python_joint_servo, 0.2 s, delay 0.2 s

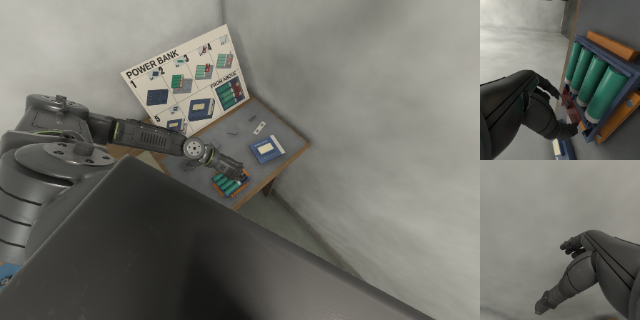R joints -22 141 60 124 -114 51 -7, 495 -46 638, 57 77 -27, 78 -62 -13, 81, tips 13 -10 103, 18 89 104, 3 90 105, -11 90 102, -24 88 86. L joints 31 67 -84 112 108 -12 -125, 356 167 33, 60 -23 -76, 37 93 0, 30, tips 13 -10 105, 13 -69 105, 6 -38 53, -8 -35 48, -18 -35 43. Torso joints 868. Base. Head 28 63. Camera 109 30 666, 40 21 -89, 47 -88 0
right.servo_j([-0.390, 2.456, 1.043, 2.165, -1.989, 0.892, -0.119])
right.gripper.move(0.081)
right.move_thumb(0.013, -0.010, 0.103)
right.move_index(0.018, 0.089, 0.104)
right.move_middle(0.003, 0.090, 0.105)
right.move_ring(-0.011, 0.090, 0.102)
right.move_little(-0.024, 0.088, 0.086)
left.servo_j([0.547, 1.165, -1.459, 1.957, 1.886, -0.203, -2.176])
left.gripper.move(0.030)
left.move_thumb(0.013, -0.010, 0.105)
left.move_index(0.013, -0.069, 0.105)
left.move_middle(0.006, -0.038, 0.053)
left.move_ring(-0.008, -0.035, 0.048)
left.move_little(-0.018, -0.035, 0.043)
torso.move(0.868)
base.move(0.000, 0.000, 0.000)
head.move(0.487, 1.098)

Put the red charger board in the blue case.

left.servo_j([0.483, 1.132, -1.404, 1.906, 1.952, -0.218, -2.257])
left.gripper.move(0.015)
left.move_thumb(0.014, -0.026, 0.103)
left.move_index(0.014, -0.053, 0.104)
